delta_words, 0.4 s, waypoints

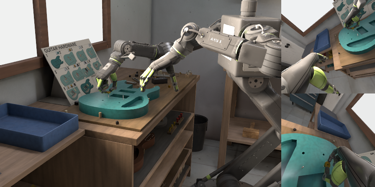R -146 420 1378, 4 100 1, -80 4 -61, 8, tips 18 30 107, 18 62 108, 7 45 64, -10 42 57, -22 41 52. L 74 311 1092, 0 100 0, 100 0 -7, 96, tips 15 12 123, 21 -106 124, 4 -106 125, -13 -107 122, -28 -104 102. Base. Camera 496, 0 29 96, 100 -1 0

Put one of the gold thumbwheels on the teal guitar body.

R right 1 down 5 close 8t501502498i501496498m500500500r500499500l501500500 L right 0 B500500500
